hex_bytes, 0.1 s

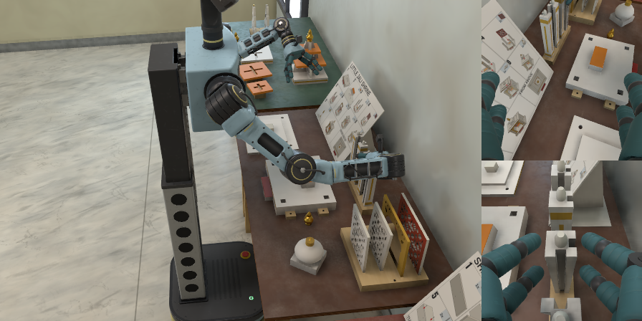R 418 1033 1311, -8 54 84, 99 0 10, 37, tips 19 -27 131, 19 26 131, -19 26 131, -19 -27 131. L 225 902 1706, 35 58 -74, -90 0 -43, 112, tips 19 66 131, 19 -66 131, -19 -66 131, -19 66 131. Base. Camera 1198, -2 62 79, 100 3 0

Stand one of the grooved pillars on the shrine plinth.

80A7FA810800800800AB7800800800800800800800800800800800800800800800800800800000800800800800800800800800800800800800800800800
